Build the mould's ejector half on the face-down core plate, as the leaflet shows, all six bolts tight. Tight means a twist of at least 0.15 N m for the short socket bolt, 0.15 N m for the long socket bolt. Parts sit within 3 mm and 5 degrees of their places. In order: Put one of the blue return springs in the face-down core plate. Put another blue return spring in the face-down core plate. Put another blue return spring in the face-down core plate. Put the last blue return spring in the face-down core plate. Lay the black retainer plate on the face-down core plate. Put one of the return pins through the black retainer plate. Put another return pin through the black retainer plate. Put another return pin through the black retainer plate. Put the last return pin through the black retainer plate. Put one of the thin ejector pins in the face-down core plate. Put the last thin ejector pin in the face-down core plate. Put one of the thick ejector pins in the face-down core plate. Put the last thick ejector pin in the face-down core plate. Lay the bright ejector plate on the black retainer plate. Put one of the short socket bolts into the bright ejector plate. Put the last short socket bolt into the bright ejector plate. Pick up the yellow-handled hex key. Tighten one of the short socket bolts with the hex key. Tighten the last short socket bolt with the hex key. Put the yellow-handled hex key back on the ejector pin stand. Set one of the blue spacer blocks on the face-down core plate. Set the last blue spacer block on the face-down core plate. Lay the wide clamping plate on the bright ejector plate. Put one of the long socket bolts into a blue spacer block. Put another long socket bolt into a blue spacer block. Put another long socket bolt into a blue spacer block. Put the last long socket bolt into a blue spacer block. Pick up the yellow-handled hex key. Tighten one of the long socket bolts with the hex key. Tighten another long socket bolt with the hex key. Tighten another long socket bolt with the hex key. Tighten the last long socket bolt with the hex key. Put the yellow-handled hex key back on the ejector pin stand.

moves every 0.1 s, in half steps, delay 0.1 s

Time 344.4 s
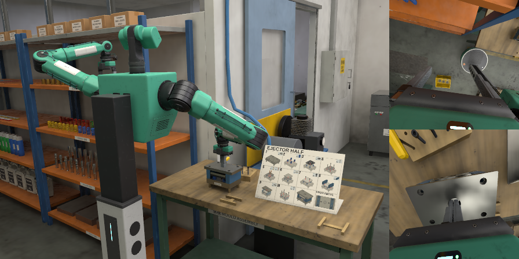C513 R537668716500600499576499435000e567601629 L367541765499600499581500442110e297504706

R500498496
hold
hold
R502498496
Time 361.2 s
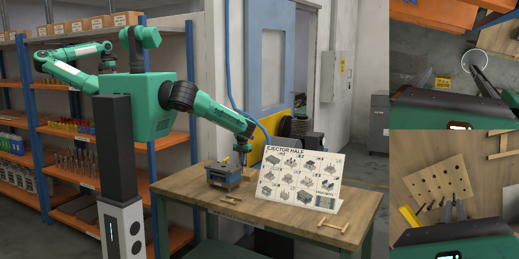C513 R570673747501600500578499438012e559595657 L367541765499600499581500442110e297504705

R493442477
R487444457
R481446440
R478446428
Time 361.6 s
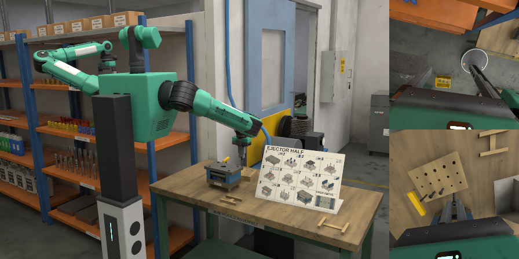C513 R568661741501600500578499438012e565592650 L367541765499600499581500442110e297504705

R475444424
R475448426
R476450428
R479454436
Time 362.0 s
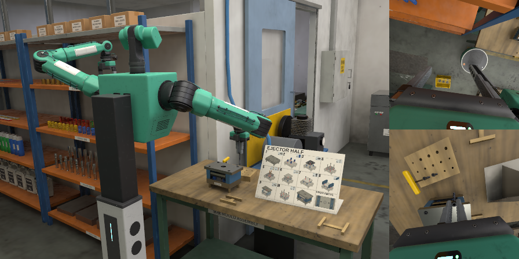C513 R562648724501600501578500438012e575588631 L367541765499600499581500442110e297504705

R481462444
R485478453
R487494459
R493508475
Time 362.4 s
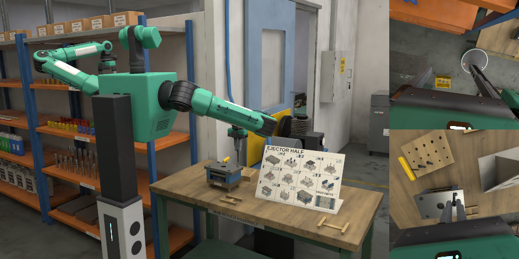C513 R559643714501600500578500438012e577586624 L367541765499600499581500442110e297504705

R497514488
R500510496
R500506498
hold
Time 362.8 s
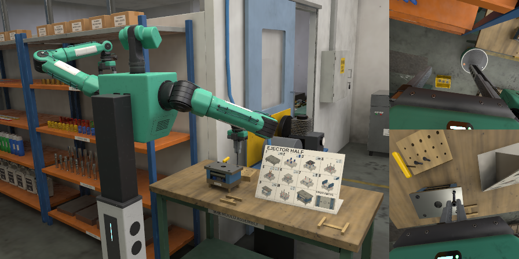C513 R558645712500600500578500437012e577587621 L367541765499600499581500442110e297504705

hold
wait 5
R500500498
R500506498
R500510498500500498500
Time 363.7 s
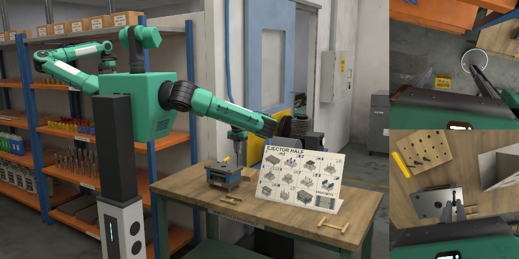C513 R558646712500600500578500437012e577587621 L367541765499600499581500442110e297504705

R500510498
R500510498
R500510498
R500510496
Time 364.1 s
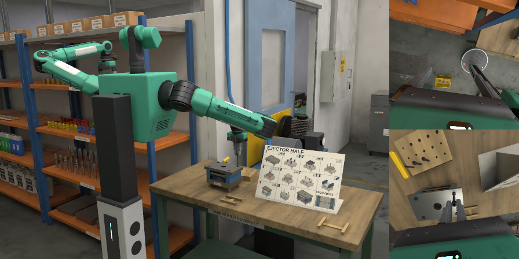C513 R558648712501600500578499437012e577588622 L367541765499600499581500442110e297504705

R500510496
R500508498
R500508498
R500510498
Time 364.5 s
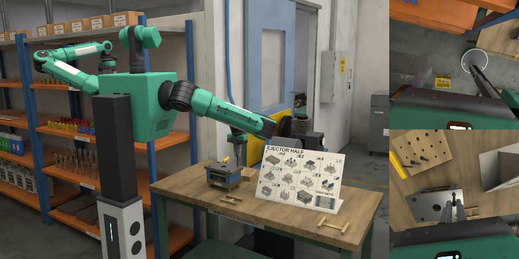C513 R558651712501600500578499437012e576589622 L367541765499600499581500442110e297504705

R500510498
R500508498
R500508496
R500510496
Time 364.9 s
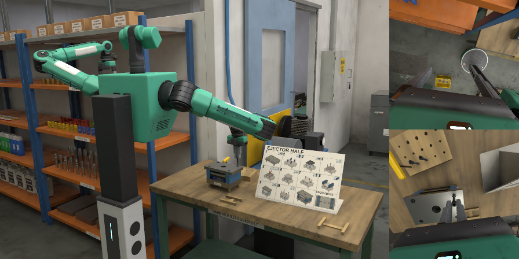C513 R558653712501600500578499438012e576590622 L367541765499600499581500442110e297504705

R500510498
R500510498
R500510496
R500510496
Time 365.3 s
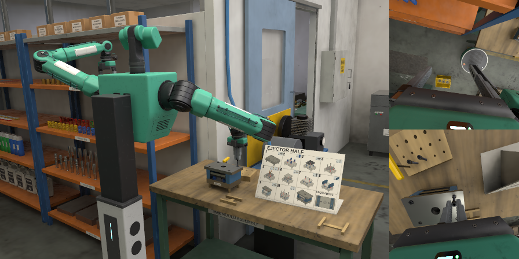C513 R558656712501600500578499438012e575591622 L367541765499600499581500442110e297504705

R500508498
R500508498
R502508498
R502510498
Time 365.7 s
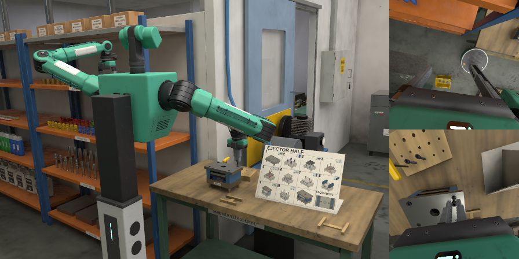C513 R558658712501600500578499438012e575591622 L367541765499600499581500442110e297504705

R500510498
R500510496
R500510496
R500510498
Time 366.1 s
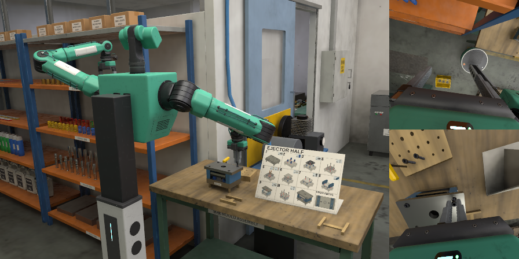C513 R558660712501600500578499438012e574592622 L367541765499600499581500442110e297504705

R500510498
R500508498
R500508496
R500510496
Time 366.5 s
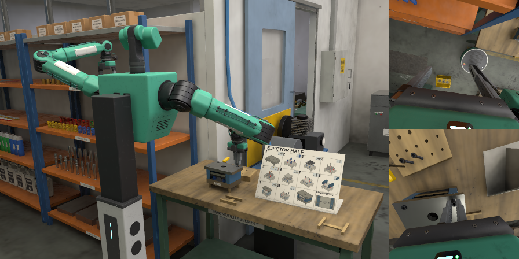C513 R558663712501600500578499438012e574593622 L367541765499600499581500442110e297504705

R500510498
R500506498
R500502498
hold
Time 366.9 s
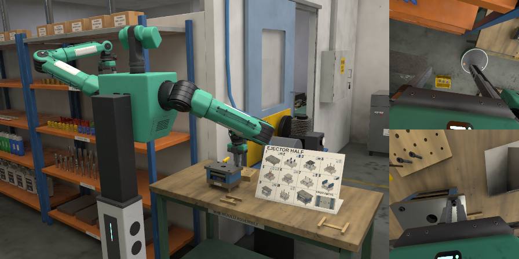C513 R558665712501600500578499438012e573594622 L367541765499600499581500442110e297504705

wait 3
R500500498
hold
R500502498
R500500498500500500510
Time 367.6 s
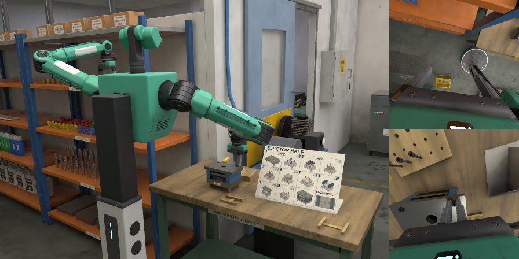C513 R558665712501600500578499438012e573594622 L367541765499600499581500442110e297504705

R500500498500500500509
R500498498
hold
hold
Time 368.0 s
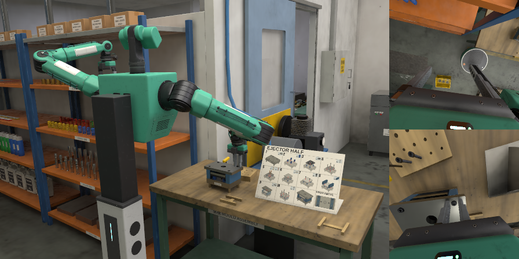C513 R558666712501600500578499438021e573594622 L367541765499600499581500442110e297504705

hold
R500484498
R500470500
R502466518
R505472540
